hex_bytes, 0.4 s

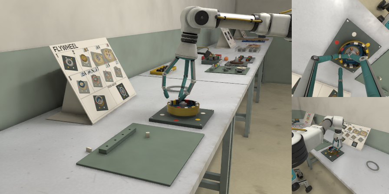R 126 296 1093, -14 99 -3, -33 -7 -94, 32, tips 0 -12 200, 8 4 200, -40 24 199. Base. Camera 356, 0 26 96, 100 0 0

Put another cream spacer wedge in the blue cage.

7FB7F8803800800800D2E800800800800800800800800800800800800
